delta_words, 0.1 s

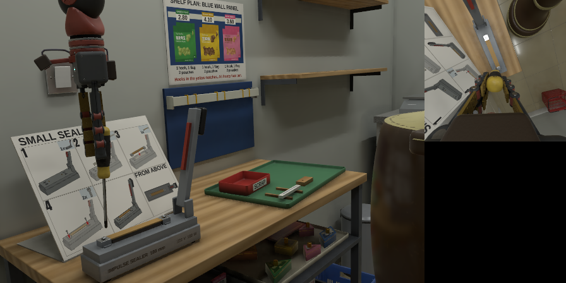R -230 128 760, 1 100 -1, 42 -1 -91, 30. Camera 380, -1 17 99, 100 5 0

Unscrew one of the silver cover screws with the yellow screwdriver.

R left 3 down 2 away 1 tipaway 0 close 9
